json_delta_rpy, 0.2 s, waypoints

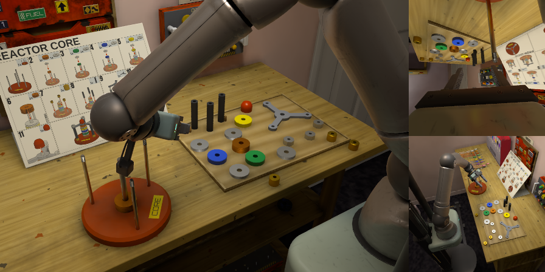R 418 295 1020, 52 -63 -58, 78 63 0, 66. Base. Camera -211 582 1479, 70 -42 -58, -51 -86 1

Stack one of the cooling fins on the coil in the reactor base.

{"arm": {"position": {"x": 15.4, "y": -48.9, "z": -9.0}, "rotation": {"roll": 0.0, "pitch": 0.0, "yaw": 8.0}}, "base": {"forward": 0.0, "left": -0.2, "turn_left": 0.0}}
